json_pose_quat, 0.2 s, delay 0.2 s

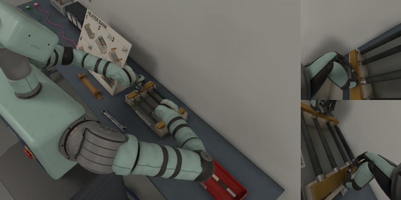R 452 -143 58, 0 -1 -100, 96 28 0, 10, tips 13 24 90, 15 55 91, 6 38 53. L 486 88 60, 0 -1 -100, -96 -29 1, 10, tips 15 -24 91, 15 -56 92, 5 -36 61. Base. Camera -109 -540 1011, 46 44 -77, 67 -74 -1
{"right": {"position": [0.452, -0.143, 0.058], "rotation": [0.002, 0.600, 0.800, -0.004], "gripper": 0.010, "thumb": [0.013, 0.024, 0.090], "index": [0.015, 0.055, 0.091], "middle": [0.006, 0.038, 0.053]}, "left": {"position": [0.486, 0.088, 0.060], "rotation": [0.005, 0.803, -0.595, 0.001], "gripper": 0.010, "thumb": [0.015, -0.024, 0.091], "index": [0.015, -0.056, 0.092], "middle": [0.005, -0.036, 0.061]}, "base": [0.000, 0.000, 0.000]}

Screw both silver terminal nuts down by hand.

{"right": {"position": [0.454, -0.143, 0.058], "rotation": [0.000, 0.506, 0.863, 0.002], "index": [0.015, 0.055, 0.092], "middle": [0.006, 0.037, 0.056]}, "left": {"position": [0.485, 0.087, 0.058], "rotation": [0.000, 0.865, -0.502, -0.002]}}
